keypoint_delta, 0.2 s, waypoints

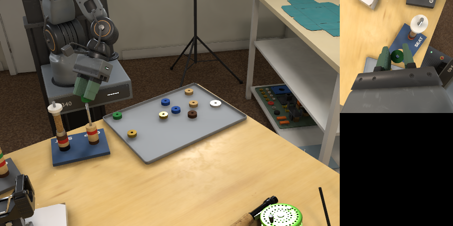R -268 536 941, -34 76 -55, -85 0 53, 30. Base. Camera 729, -2 55 84, 100 4 0

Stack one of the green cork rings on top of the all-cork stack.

R496508500495500503505500497
